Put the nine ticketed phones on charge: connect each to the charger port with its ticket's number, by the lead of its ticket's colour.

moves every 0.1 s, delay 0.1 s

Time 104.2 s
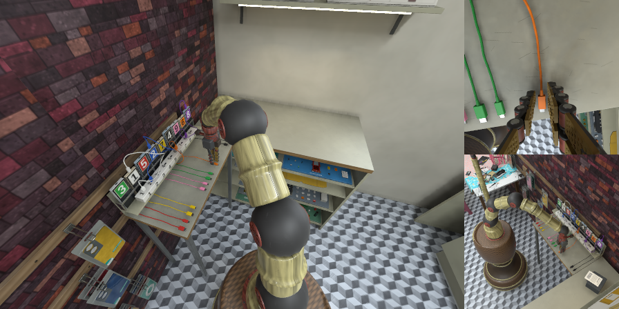C546 R474686417500600499545501589019e505561333

hold
hold
R501500499500500499481
hold
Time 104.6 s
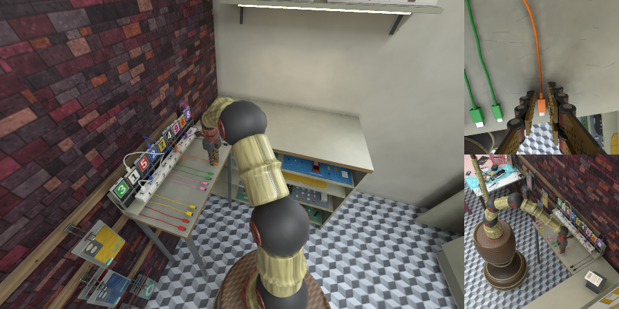C546 R473687418499600500545500589019e505562333

R501500499500500500500
hold
hold
hold
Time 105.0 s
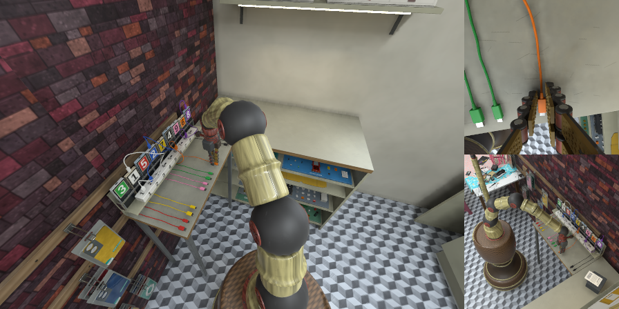C546 R473687418500600500545500589012e505562334

hold
hold
R501498498
R501490499
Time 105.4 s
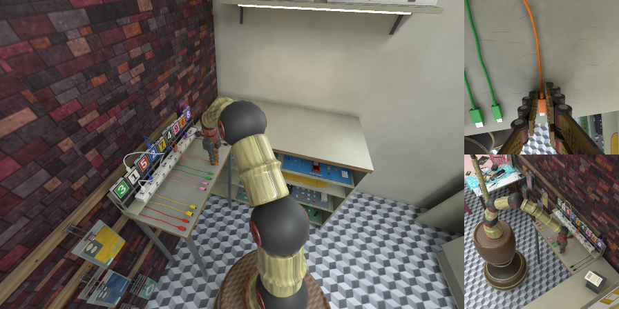C546 R473687418500600500545500589011e505562334

R500480499
R497467502501500504500
R494459505503499509500
R489457512505498516500
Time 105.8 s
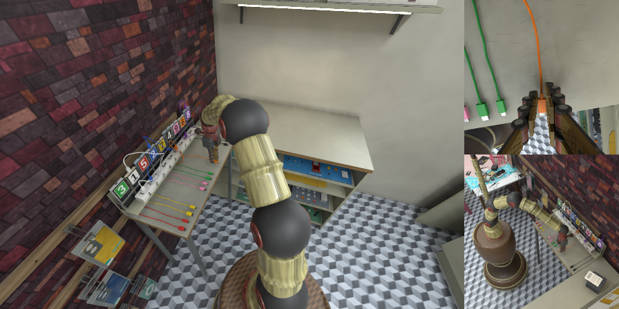C546 R473681418498600501545500589011e506559331

R484461518507498523500
R481466522509497527500
R480468524510497528500
R478468524511498528500
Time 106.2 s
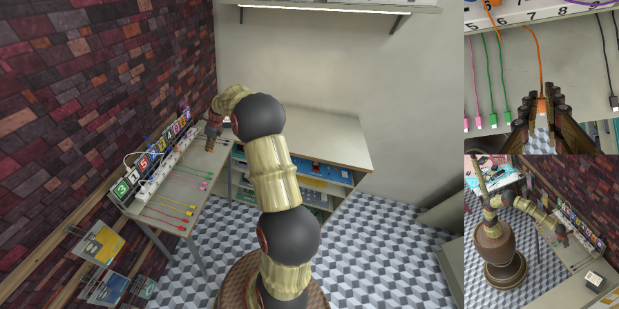C546 R466665425469595510541504591011e513554326

R477467524511498528500
R477468522511498528500
R477468522511498528500
R476468522511499528500
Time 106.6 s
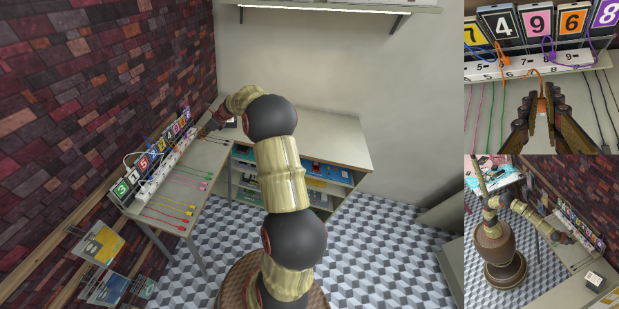C546 R457652435435573521536506593011e519555327

R475468522512499528500
R474468521512499528500
R473469521512499528500
R468474521512500527500
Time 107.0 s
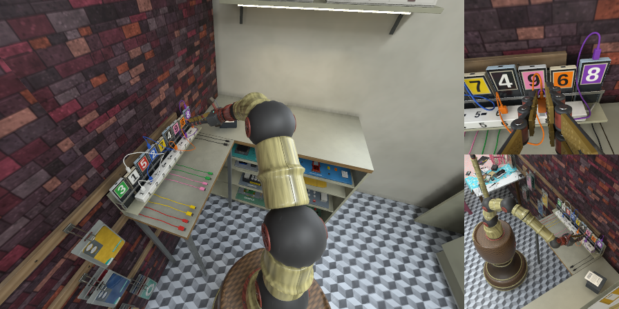C546 R446639445413539529533504594011e520562332

R464481521511500525500
R465493522508500518500
R473503525504500510500
R486507523
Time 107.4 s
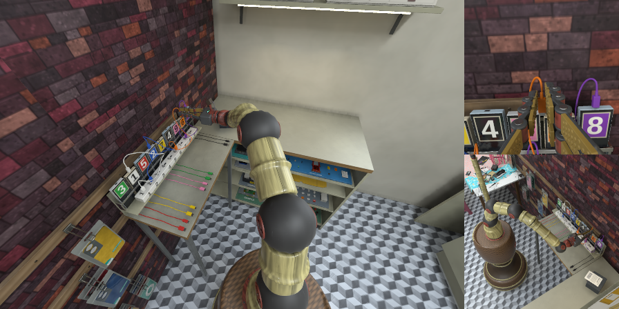C546 R433631455405505531531500595011e516575343

R497506518
R502503509
hold
hold
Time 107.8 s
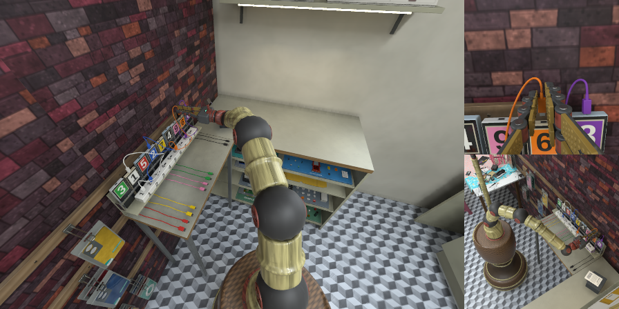C546 R430634462405501531531500595011e514583349

hold
hold
hold
R500503499501500501500
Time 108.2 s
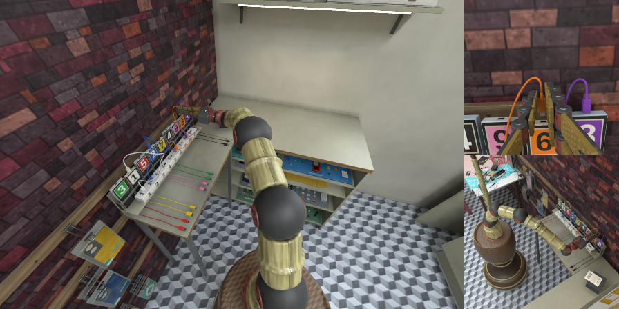C546 R430634463405501531531500595011e514583349

R501507499
R501509499
R500506499500499500500
R500503498
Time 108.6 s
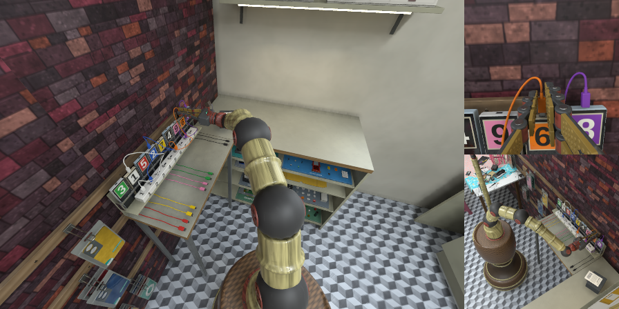C546 R430637463405500531531500595011e514585351

R499503498
hold
hold
R499506497
R499508496499499499500
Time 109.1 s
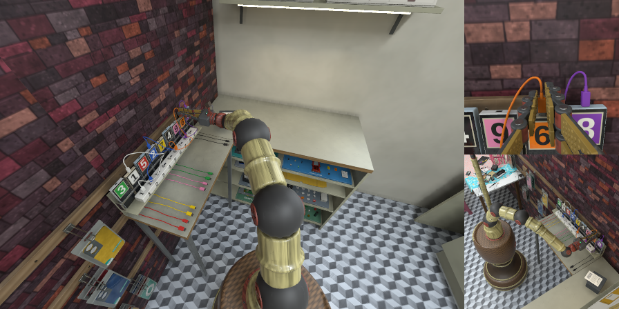C546 R430637463405499531531499595011e513586352

R498510496
R499510497498500498500
R499511497
R500512498
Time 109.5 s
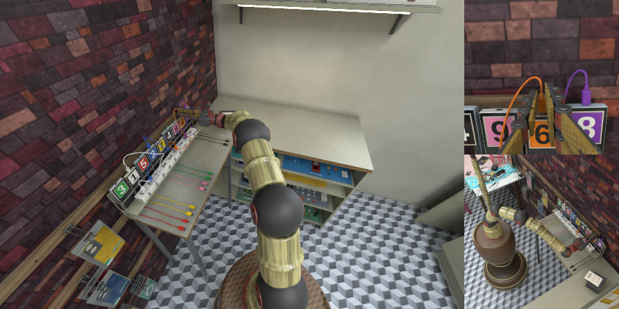C546 R430638463405499530530499595011e513587352

R500511498499500498500
R500512499
hold
R500511499
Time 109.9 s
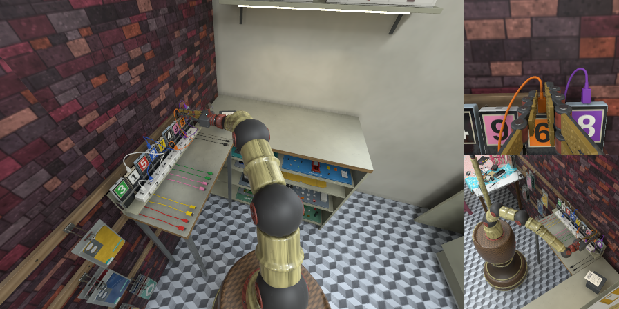C546 R430639464405499530530499595011e513588353

R500505499499501498500
R500499499499501500500
R500498499
R500498499500500500500
